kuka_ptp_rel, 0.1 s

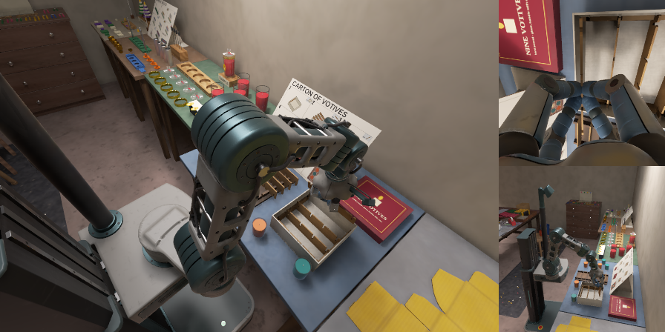R joints 79 -69 7 117 -3 39 -140, 487 -224 129, 30 -2 -96, -63 75 -21, 4, tips 0 -11 156, 11 0 156, 0 12 156, -11 0 157. Torso joints 541. Base. Camera 18 -337 694, 48 49 -73, 74 -67 4

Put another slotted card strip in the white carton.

PTP_REL {A1 -0.02, A2 0.33, A3 0.31, A4 -0.29, A5 -0.10, A6 0.03, A7 -0.24}
GRIP(0.0)
